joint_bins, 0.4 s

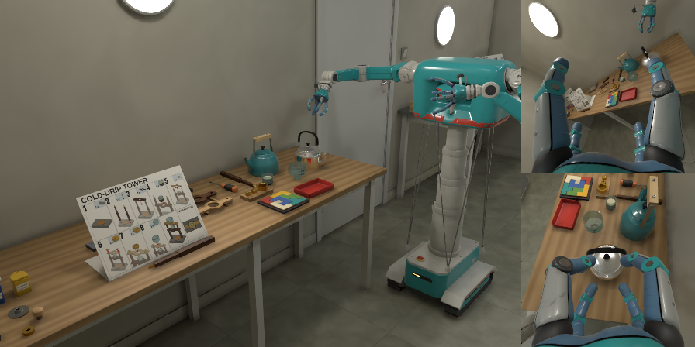R joints -20 82 22 102 -93 52 -50, 429 -591 289, 66 7 -75, -44 -77 -46, 50, tips 0 -31 123, 31 0 123, 0 32 123, -32 0 123. L joints 40 46 -24 132 -115 43 -80, 424 61 446, 43 -89 -14, -90 -43 -1, 126, tips 0 73 123, 73 0 123, 0 -73 123, -73 0 123. Torso joints 505. Base. Camera 2287 959 864, -63 -69 -36, -72 69 -4

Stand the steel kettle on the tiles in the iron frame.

180 118 64 106 117 113 119 101 128 128 128 128 128 128 128 128 128 128 128 128 128 128 128 128 128 128 128 255 128 128 128 128 128 128 128 128 128 128 128 128 128 128 128 128
